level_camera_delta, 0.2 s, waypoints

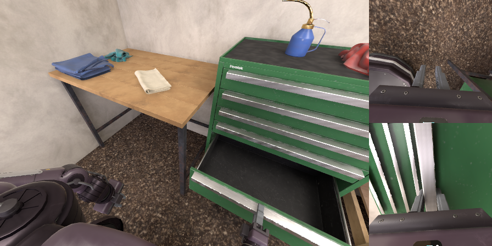R 286 607 190, 49 -1 87, 1 100 1, 24. L -279 668 243, 9 98 17, 29 -19 94, 22. Base. Head 29 41. Camera 1149, 0 66 75, 100 0 0

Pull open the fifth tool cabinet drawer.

R498501493500503500476 L500500500 B500500500 E499500
